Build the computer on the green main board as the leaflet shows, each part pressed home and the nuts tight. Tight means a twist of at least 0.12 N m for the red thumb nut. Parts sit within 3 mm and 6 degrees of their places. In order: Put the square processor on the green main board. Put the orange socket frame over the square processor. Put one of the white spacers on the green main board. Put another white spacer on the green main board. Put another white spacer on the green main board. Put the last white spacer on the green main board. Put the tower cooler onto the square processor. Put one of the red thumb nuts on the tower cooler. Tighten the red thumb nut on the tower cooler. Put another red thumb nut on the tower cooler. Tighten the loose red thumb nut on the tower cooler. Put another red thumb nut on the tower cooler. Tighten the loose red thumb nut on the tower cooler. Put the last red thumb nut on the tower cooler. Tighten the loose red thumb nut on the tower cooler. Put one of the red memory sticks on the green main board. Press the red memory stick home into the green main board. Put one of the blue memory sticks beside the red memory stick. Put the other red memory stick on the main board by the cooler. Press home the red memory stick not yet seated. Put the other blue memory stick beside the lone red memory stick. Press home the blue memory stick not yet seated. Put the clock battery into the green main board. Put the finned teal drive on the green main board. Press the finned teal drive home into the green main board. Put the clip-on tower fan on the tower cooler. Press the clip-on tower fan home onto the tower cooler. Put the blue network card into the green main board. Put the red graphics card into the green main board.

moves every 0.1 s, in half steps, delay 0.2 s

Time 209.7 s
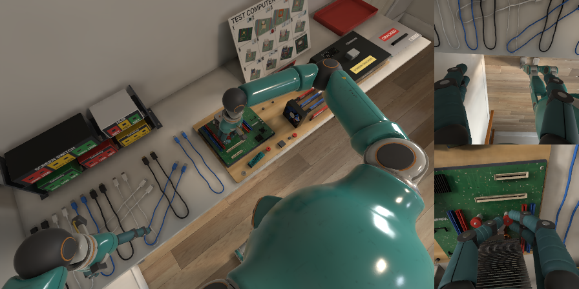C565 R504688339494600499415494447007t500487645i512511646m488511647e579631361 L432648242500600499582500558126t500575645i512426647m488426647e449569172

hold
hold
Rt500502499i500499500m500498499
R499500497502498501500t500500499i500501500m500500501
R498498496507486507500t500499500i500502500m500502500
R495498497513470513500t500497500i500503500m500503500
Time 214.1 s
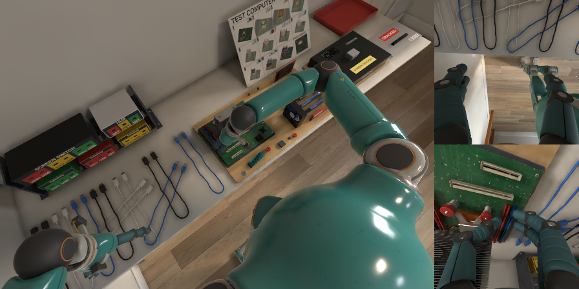C565 R497687334473595513442494419019t500483644i512519646m488519646e579632361 L432648242500600499582500558126t500575645i512426647m488426647e449569172

R511502512t500491502
R515502510
R516502508t500492502
R518502505
R518502502
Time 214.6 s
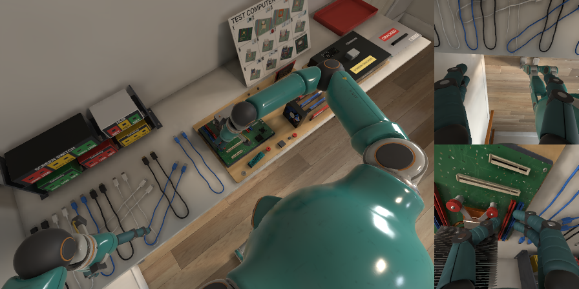C565 R498687337472595514442494419023t500479645i512519646m488519646e582632362 L432648242500600499582500558126t500575645i512426647m488426647e449569172

R515502498t500499501
R514502497t500502500
R510502495t500503499e506494502
R509504494t500504499
R509504494t500505499
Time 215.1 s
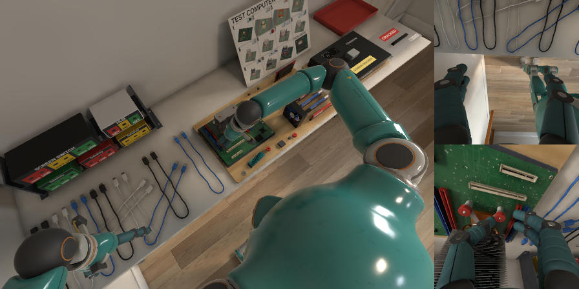C565 R502687337473595513442495419028t500474647i512519646m488519646e585631362 L432648242500600499582500558126t500575645i512426647m488426647e449569172

R508504491t500506499
R505502489t500506498
R501500487t500507498
R500500486
R500500486t500507498
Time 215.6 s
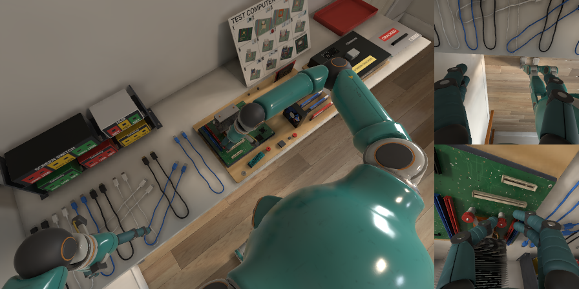C565 R504688335473595514441495419026t500477646i512519646m488519646e586631362 L432648242500600499582500558126t500575645i512426647m488426647e449569172

R496500488
R490500489t500507498
R488498492
R488498492t500505499
R484498495
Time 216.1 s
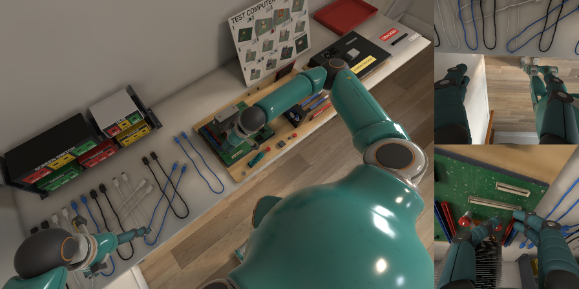C565 R503688332473595513441495419021t500481645i512519646m488519646e584632362 L432648242500600499582500558126t500575645i512426647m488426647e449569172

R485500498
R486500500t500499500
R487500501t500497501
R489500502t500496501
R491500504t500496501
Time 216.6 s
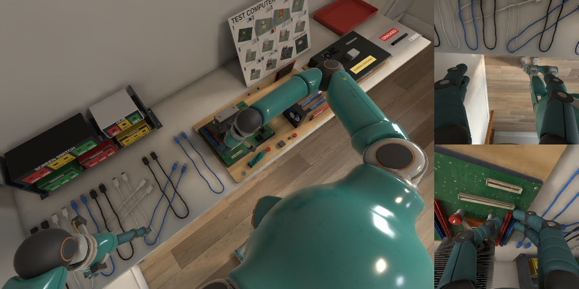C565 R500688331473595513442495419018t500484644i512519646m488519646e580632361 L432648242500600499582500558126t500575645i512426647m488426647e449569172

R490500508t500495501
R491500511
R492502512t500494501
R492502512t500494502
R499502513t500493502
